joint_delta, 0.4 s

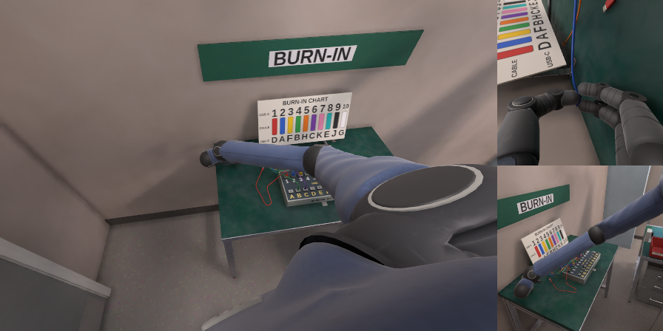R joints 38 35 -61 72 -29 -100 -35, 833 -516 49, 18 -86 -48, -6 47 -88, 0, tips 0 -12 158, 15 5 159, -15 7 160. Torso joints 941. Base. Head -35 50. Camera 120 -52 952, 52 -36 -77, -57 -82 0

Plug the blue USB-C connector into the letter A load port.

R500500501500500500500516t500490501i500516501m500511500 B500500500 E501500
